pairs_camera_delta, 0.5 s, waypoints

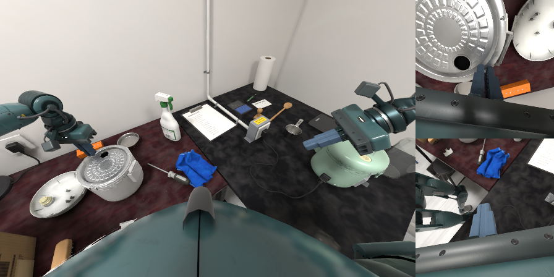R 274 17 372, -70 42 58, 12 -73 68, 0. L -440 50 519, -1 67 74, -100 2 -4, 4. Base. Head -2 47. Camera 580, 0 -68 -74

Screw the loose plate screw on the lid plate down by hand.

R: grip=+3 | L: position x=+0 y=-1 z=-1 rotation rx=-0.1 ry=+2.8 rz=+3.6 grip=+15 | base forward=+0 left=+0 turn_left=+0.0
